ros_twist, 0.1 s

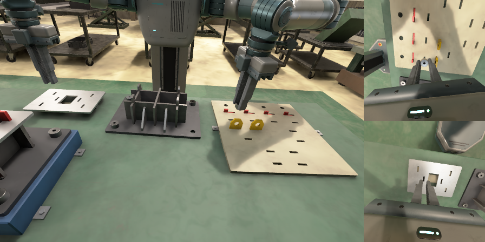R 508 -380 93, 0 0 -100, 1 100 0, 13. L 574 263 72, -7 -2 -100, 97 23 -7, 24. Camera 1072 50 358, -80 4 -60, 1 100 6

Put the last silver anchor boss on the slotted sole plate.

right_twist: {linear: {x: 0.000, y: 0.000, z: 0.000}, angular: {x: 0.00, y: 0.00, z: 0.00}}
right_gripper: {position: 0.013}
left_twist: {linear: {x: 0.095, y: -0.220, z: -0.006}, angular: {x: -0.02, y: 0.05, z: -0.01}}
left_gripper: {position: 0.000}
